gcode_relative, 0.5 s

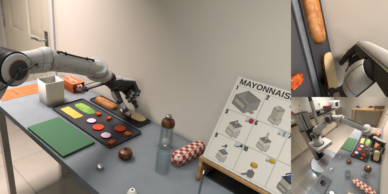R 860 247 51, 36 -46 -81, 79 61 0, 56, tips 21 13 177, 21 119 178, 9 62 106, -14 57 94, -30 55 85. Base. Camera 176 -710 632, 57 72 -40, 80 -59 8

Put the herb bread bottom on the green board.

G91 G1 X0.5 Y0.3 Z-13.5
